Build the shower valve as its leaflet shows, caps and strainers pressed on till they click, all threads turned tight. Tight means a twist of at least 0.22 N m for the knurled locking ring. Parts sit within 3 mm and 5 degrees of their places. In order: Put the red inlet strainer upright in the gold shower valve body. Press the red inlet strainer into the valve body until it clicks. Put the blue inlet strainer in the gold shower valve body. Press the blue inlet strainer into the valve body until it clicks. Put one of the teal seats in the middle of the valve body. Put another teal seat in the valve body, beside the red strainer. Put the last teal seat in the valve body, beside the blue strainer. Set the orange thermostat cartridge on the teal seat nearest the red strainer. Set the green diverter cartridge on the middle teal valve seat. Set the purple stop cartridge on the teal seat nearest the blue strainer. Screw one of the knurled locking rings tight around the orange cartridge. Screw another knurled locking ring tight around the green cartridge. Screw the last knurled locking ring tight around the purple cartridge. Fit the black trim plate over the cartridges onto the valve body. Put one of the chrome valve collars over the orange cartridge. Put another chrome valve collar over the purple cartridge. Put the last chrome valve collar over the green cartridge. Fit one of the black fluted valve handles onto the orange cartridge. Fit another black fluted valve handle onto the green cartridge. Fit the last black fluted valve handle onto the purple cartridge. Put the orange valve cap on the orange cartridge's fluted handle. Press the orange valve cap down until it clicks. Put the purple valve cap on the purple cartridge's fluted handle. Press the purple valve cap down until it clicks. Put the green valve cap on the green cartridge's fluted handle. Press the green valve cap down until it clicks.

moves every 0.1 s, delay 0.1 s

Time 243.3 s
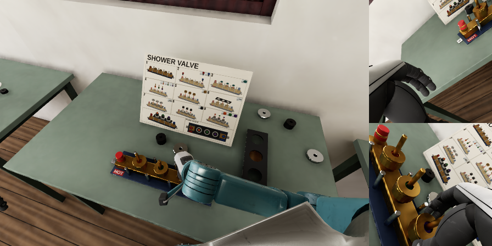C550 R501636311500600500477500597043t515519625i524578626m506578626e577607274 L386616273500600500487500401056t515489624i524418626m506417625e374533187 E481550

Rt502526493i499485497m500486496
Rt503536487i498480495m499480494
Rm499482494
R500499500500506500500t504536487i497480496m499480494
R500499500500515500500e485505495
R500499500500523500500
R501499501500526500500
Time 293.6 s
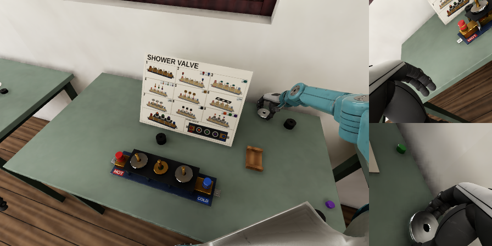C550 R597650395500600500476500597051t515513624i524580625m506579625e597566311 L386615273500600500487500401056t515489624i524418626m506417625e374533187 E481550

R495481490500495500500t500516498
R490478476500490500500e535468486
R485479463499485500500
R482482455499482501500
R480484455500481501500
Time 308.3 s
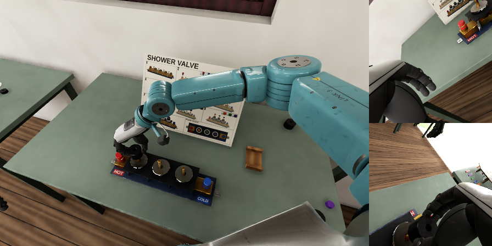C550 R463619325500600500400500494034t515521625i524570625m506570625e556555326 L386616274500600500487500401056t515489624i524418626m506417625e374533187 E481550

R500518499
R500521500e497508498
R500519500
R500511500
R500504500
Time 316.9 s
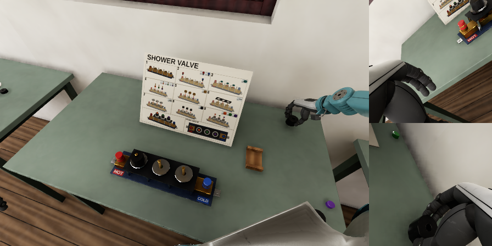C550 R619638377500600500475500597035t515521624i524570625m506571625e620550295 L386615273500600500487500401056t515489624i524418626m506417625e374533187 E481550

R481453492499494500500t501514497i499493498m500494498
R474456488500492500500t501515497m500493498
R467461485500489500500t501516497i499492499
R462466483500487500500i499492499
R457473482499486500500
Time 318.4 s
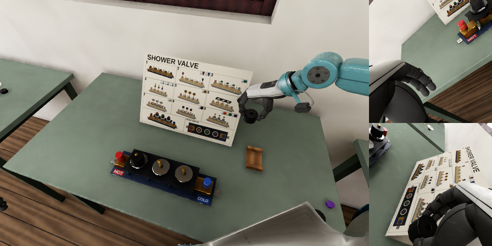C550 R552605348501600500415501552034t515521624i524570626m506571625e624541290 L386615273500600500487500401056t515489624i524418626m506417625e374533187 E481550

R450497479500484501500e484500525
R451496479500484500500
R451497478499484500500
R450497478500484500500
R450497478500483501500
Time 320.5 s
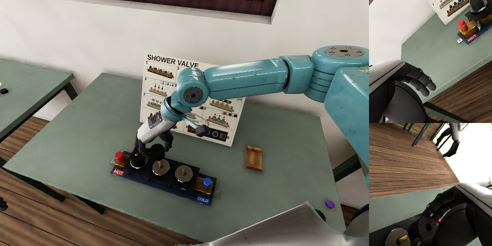C550 R482611318501600500403501476034t515521624i524570626m506571625e575552325 L386615273500600500487500401056t515489624i524418626m506417625e374533187 E481550

R501516500
R501508499
R501504500
R499503500
R498502501
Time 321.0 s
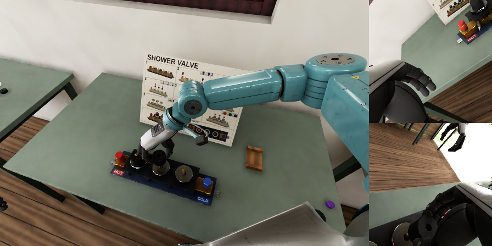C550 R483617318501600500403501476034t515521624i524570626m506571625e575553324 L386615273500600500487500401056t515489624i524418626m506417625e374533187 E481550

hold
R500500499
hold
R502501499
R502501500
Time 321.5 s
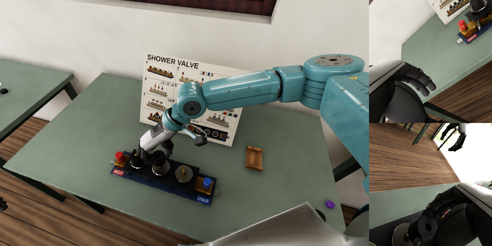C550 R482618318501600500403501476034t515521624i524570626m506571625e574553324 L386615273500600500487500401056t515489624i524418626m506417625e374533187 E481550

R501500501
R500501502
hold
R500504500
R500512499
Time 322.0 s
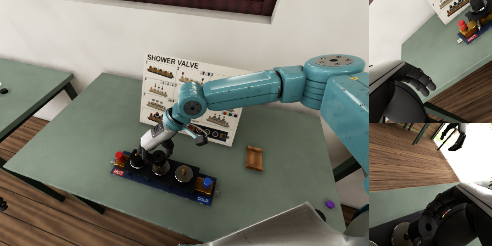C550 R482618319500600500403500476034t516521624i525570626m506571625e575554324 L386615273500600500487500401056t515489624i524418626m506417625e374533187 E481550

R500519500
R500521501
R500519500
R500511500
R500504500
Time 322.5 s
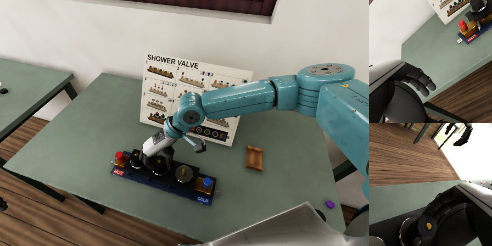C550 R482627318501600500403501476034t516521624i525570626m506571625e573558323 L386615273500600500487500401056t515489624i524418626m506417625e374533187 E481550

hold
hold
Rt501508499i499496499m500496499
Rt501500500i500500501m500499500
Rt500499500i500501500m500501500
Rt500499500i500502500m500502500
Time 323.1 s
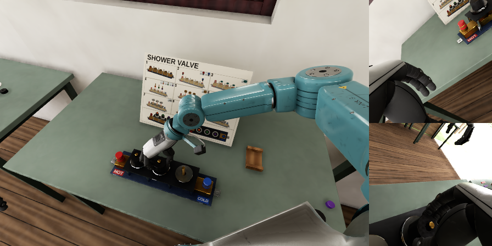C550 R482628318501600500403500476036t516520625i525571626m506572625e573559323 L386615273500600500487500401056t515489624i524418626m506417625e374533187 E481550

Rt500498500m500502500
Rt500498500i500503500m500503500
Rt499492500i500509500m500508500
Rt499494500
Ri499506500
hold
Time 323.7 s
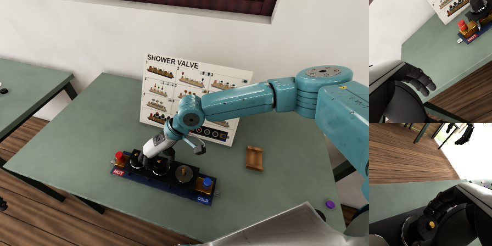C550 R482628318501600500403501476052t515513625i525580626m506580625e573559323 L386615273500600500487500401056t515489624i524418626m506417625e374533187 E481550

hold
hold
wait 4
R500493500
R500482501
R506471500500499500500
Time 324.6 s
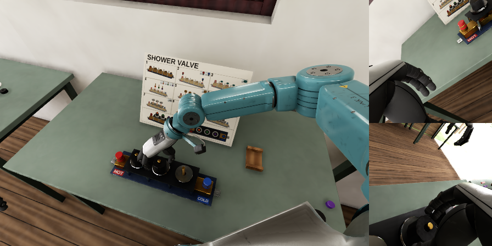C550 R482624319500600500403500476054t515513625i524581626m506581625e574557324 L386615273500600500487500401056t515489624i524418626m506417625e374533187 E481550

R516462496500496500500
R529465492500493500500e529478497
R542476487500490500500e537482491
R550489485499488500500
R554497484499486500500
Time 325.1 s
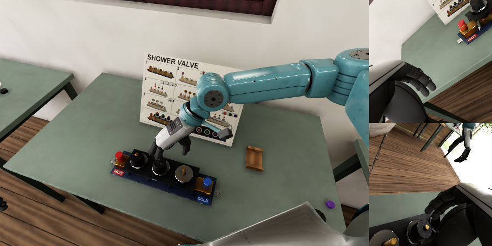C550 R499610314500600500407500463054t515513625i524581626m506581625e591548320 L386615273500600500487500401056t515489624i524418626m506417625e374533187 E481550

R554503484499486500500
R554507484500486499500
R554509484500486499500
R554511484499487499500
R554512484499487500500
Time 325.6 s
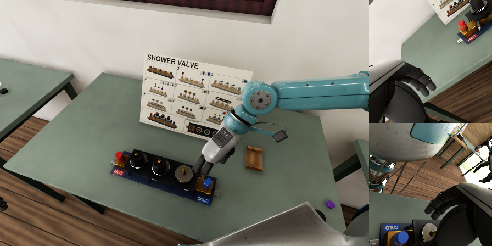C550 R525612306500600501418500443054t515513625i524581626m506581625e608547308 L386615273500600500487500401056t515489624i524418626m506417625e374533187 E481550

R553513484500487500500
R553513485500487499500
R553514485499486499500
R553513485499486499500
R552513485500487499500
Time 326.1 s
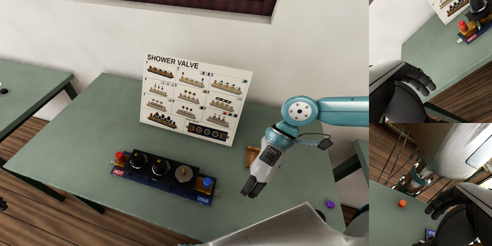C550 R557620297500600500436500423054t515513625i524581626m506581625e626543287 L386615273500600500487500401056t515489624i524418626m506417625e374533187 E481550

R552514485500487500500
R552514485500487500500
R552514485500487499500
R552515485500487499500
R550516485500487500500e506493481
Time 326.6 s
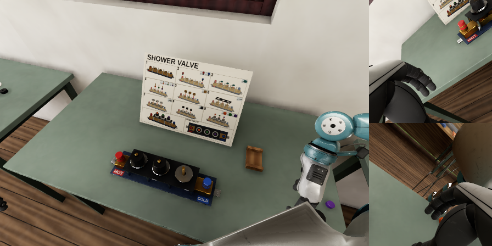C550 R585627288500600500456500410054t515513625i524581626m506581625e631536273 L386615273500600500487500401056t515489624i524418626m506417625e374533187 E481550

R548517486500488500500e505496484
R540517489500490499500
R529516492500492499500
R517512495
hold
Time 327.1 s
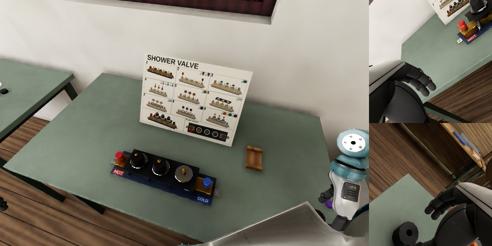C550 R603636283499600500471499404054t515513625i524581626m506581625e632536269 L386616273500600500487500401056t515489624i524418626m506417625e374533187 E481550

R501501500
hold
R500500500500499500500
hold
hold
R499512500
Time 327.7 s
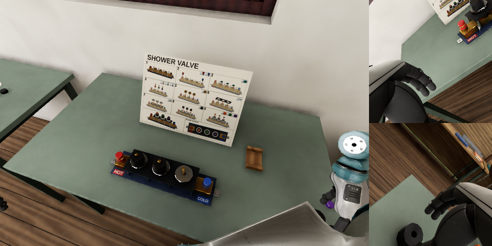C550 R604636283500600500472500404054t515513625i524581626m506581625e632536269 L386616273500600500487500401056t515489624i524418626m506417625e374533187 E481550

R499523500
R500526500
R500523500501500499500
R500514500
hold
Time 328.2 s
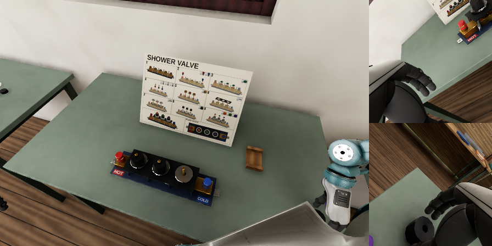C550 R603647283500600500472500404054t515512625i524581626m506581625e630541277 L386616273500600500487500401056t515489624i524418626m506417625e374533187 E481550

hold
hold
R500500500t500507500i500495500m500495500
hold
Ri500495500m500495500
Rt500505500i500493500m500495500
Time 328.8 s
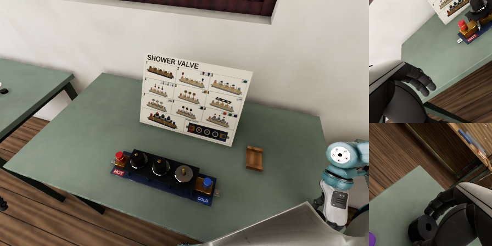C550 R603647283501600500472501404044t515518625i524577626m506577625e630541277 L386616273500600500487500401056t515489624i524418626m506417625e374533187 E481550

Rt500504500i500493500m500495500
Rt500504500i500493500m500495500
Rt500500499i500498500m500495500
Rt500502499i500496499m500499499
Rt500509498i499494498m500498499
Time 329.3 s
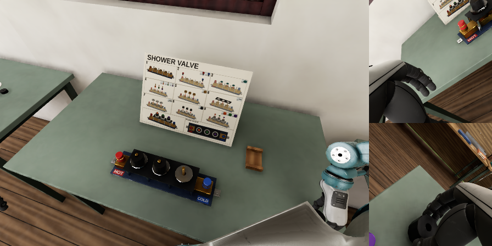C550 R603647283501600500472501404037t515519624i524571626m506571626e630541277 L386616273500600500487500401056t515489624i524418626m506417625e374533187 E481550

Rt501516497i499492498m500496498
Rt502519496i499491498m500494498
Rm500493498
R498494500500501500500
R495483501500502500500
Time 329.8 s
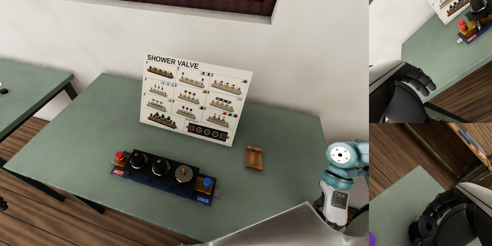C550 R603647283501600500472500404034t515521624i524570626m506571625e630541277 L386616273500600500487500401056t515489624i524418626m506417625e374533187 E481550

R486474504500504500500
R473469508500508501500
R461469512500512501500
R455472513499513500500
R452475514499514500500
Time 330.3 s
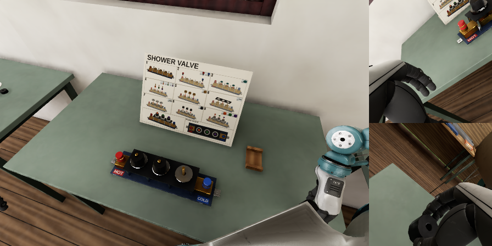C550 R587631287500600500456501410034t515521624i524570626m506571625e631537273 L386616273500600500487500401056t515489624i524418626m506417625e374533187 E481550

R451477514500515500500
R450479514500515501500
R449480514500515501500
R449481515500515501500
R449482515500515500500
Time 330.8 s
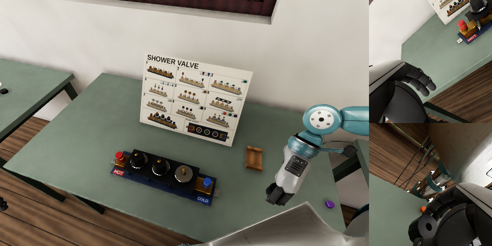C550 R560620295500600500434500425034t515521624i524570626m506571625e628541283 L386616273499600500487500401056t515489624i524418626m506417625e374533187 E481550

R449482515500516500500
R449483515500516501500e482506530
R449483515500516501500
R449483515500515501500
R448484514500515501500
